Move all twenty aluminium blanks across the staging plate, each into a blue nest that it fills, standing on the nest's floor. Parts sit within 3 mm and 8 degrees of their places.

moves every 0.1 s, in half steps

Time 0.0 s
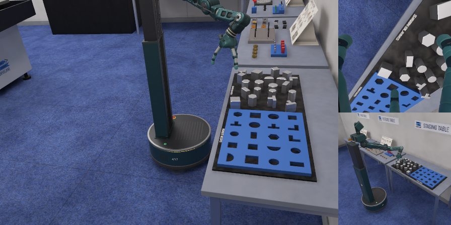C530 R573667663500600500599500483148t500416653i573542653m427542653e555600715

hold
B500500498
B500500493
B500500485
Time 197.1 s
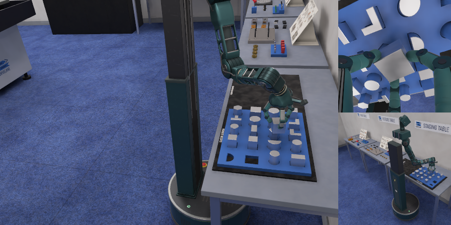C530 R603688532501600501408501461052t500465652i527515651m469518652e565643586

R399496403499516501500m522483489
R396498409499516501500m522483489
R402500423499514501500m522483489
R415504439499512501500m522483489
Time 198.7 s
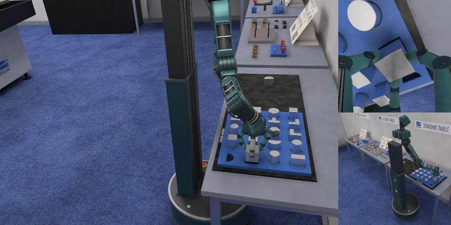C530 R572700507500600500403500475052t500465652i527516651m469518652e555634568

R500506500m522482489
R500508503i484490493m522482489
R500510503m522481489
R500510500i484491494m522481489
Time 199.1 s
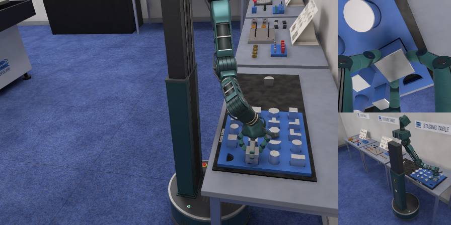C530 R572703507500600500403500476052t500465652i527516651m469518652e555634568

R500508500m522481489
R500508500t500520493m522481489
R500510500m522481489
R500508500m522481489
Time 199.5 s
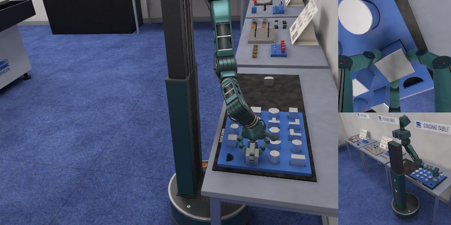C530 R572705507500600500403500476052t500465652i527516651m469518652e555633567

R499508501i485491494m522481489
R500506500m522481489
Ri485491494m522481489
Rm522481489
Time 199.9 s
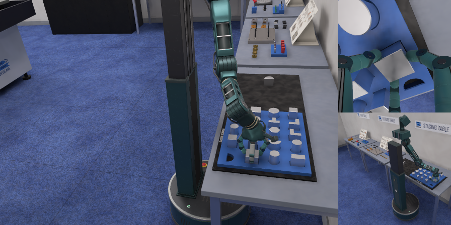C530 R572706507500600500403500476051t500465652i527515651m469518652e555633567

R500502500m522481489
Rt500519493i486491494m522483489
R500504500t500509497i493496498m510491496
R500502500t500499500i500500501m500500501
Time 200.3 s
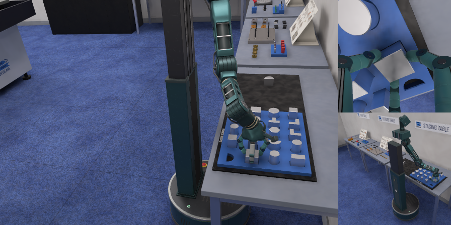C530 R572706507500600500403500476052t500464652i527516651m469518652e555633567

R500488500i501501500m499500500
R500466500t500499500i501501500m499501500
R509448506t500499500i502501500m499501500
R521440515501498499500t500497500i503502500m498501500
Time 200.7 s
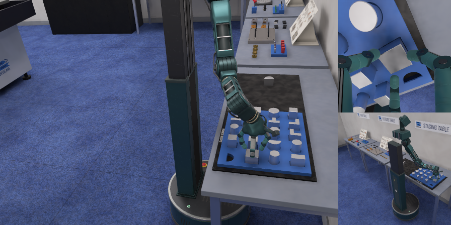C530 R573698507500600500403500476056t500463652i529516652m467519652e555634568

R541454532501496499500t500495500i508505500m496502500
R566480550500494500500t500495500
R585498567500494500500i506504500
R598502583500492500500
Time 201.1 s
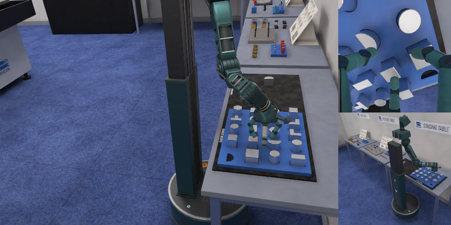C530 R588694519500600500404500471068t500457652i536521652m463521652e560639578

R598500594500492500500
R596500602501490499500
R587500608501490499500
R582500611501490499500i501500501
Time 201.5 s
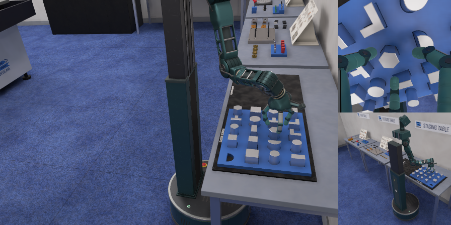C530 R608694542500600500406500465069t500457652i537521652m463521652e564645593

R575500615501490499500m499500500
R569502618501490499500
R562502622501488499500
R556500625501488499500
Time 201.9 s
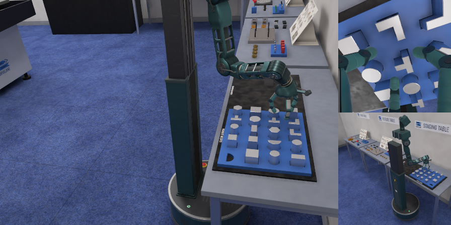C530 R623694568500600500410499457070t500457652i538522653m463522652e563648606

R551500628501488499500
R544500630501486499500
R538500633501486499500
R532500633501486499500
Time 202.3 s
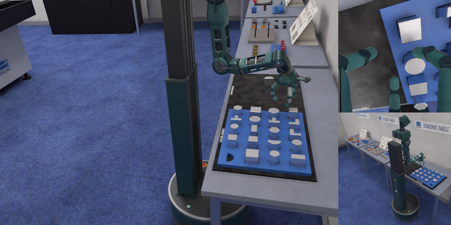C530 R632694596499600499414499448070t500457652i538522653m463522652e558648614

R528502634501486499500
R525502637501484499500
R521500636503484500500
R518500636503486500500
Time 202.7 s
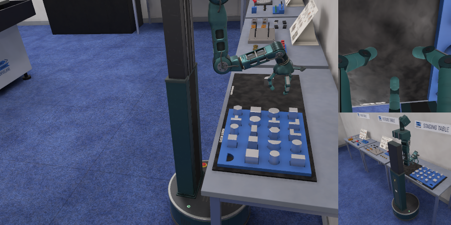C530 R636694625499600499421499439070t500457652i538522653m463522652e557648616

R514500637501486499500
R510500639501486499500
R503500640503486500500
R497500640503488500500
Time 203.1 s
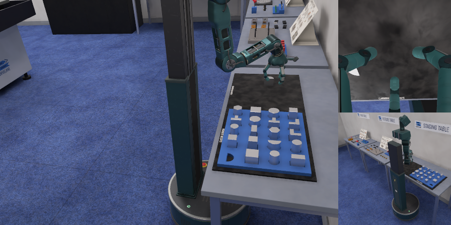C530 R637694655500600499428499431070t500457652i538522653m463522652e563648619

R493500630501488499500
R490500613501490499500
R491504586503492500500
R492508557
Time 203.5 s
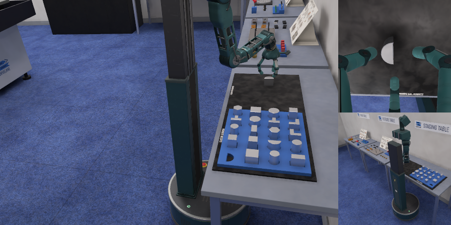C530 R635695677500600500432500426070t500457652i538522653m463522652e569647626

R495510528
R499504510
hold
hold
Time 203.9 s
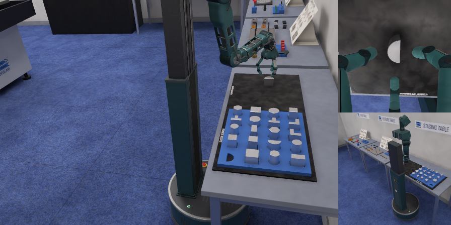C530 R634695680500600500432500426070t500457652i538522653m463522652e570646628

R501502499500498500500i499500500
R500514500t500504500i495497500m504498500
R500526500
R499538499t500504500i495497500m504498500
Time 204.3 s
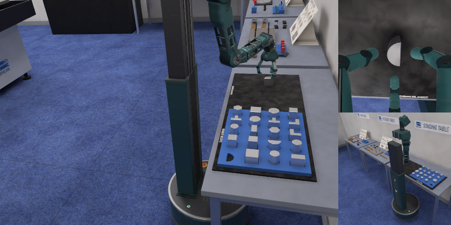C530 R635699680500600500433500426063t500460652i534519653m465520652e570646627

R499542499t500504500i495497500m504498500
R500536500t500504500m504498500
R500526500t500500501i499499500m501500500
R500512500t500505499i492496498m507496498
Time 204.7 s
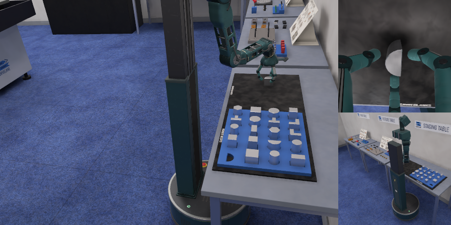C530 R634706680500600500433500426056t500463653i530517653m469518652e570646627

Rt500502500i499500500m502499500
R500500500t500505499i494497498m505497499
Rt500500501i503502501m499501501
Rt500501501i499499501m501500501
Rt500506501i495497501m505497501
Rt500512500i490494500m510494500
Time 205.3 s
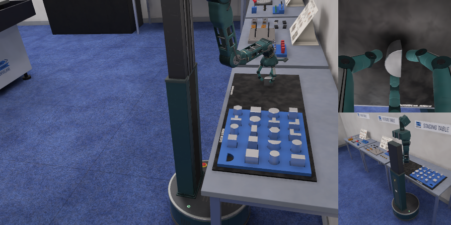C530 R634707680500600500433500426046t500468653i526515653m473516653e570646627

Rt500513500i489494500m511494500
Rt500509500i496498500
Rt500503498i495497497m504497497
Rt500506495i489494493m510494494
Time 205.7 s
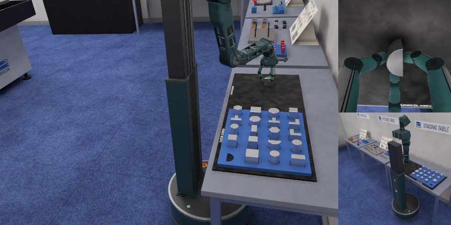C530 R634706680500600500433500426030t500478654i520512653m480512653e570646627

Rt500509494i485491491m513493492
R500496500t500510495
R500476500
R501454499t500510495
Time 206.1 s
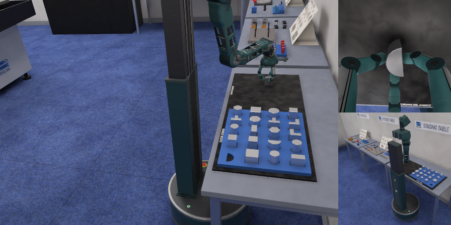C530 R634705680500600500433500426027t500477652i518511651m482511651e569646627

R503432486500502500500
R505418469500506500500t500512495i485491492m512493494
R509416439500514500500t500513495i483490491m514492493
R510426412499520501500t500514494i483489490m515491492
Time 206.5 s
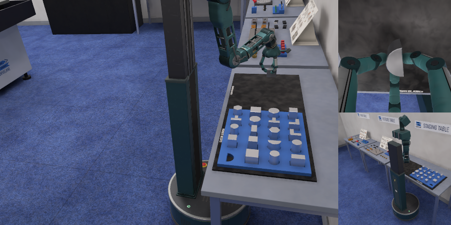C530 R636689673501600501429501429027t500478651i518511651m482511651e569647625

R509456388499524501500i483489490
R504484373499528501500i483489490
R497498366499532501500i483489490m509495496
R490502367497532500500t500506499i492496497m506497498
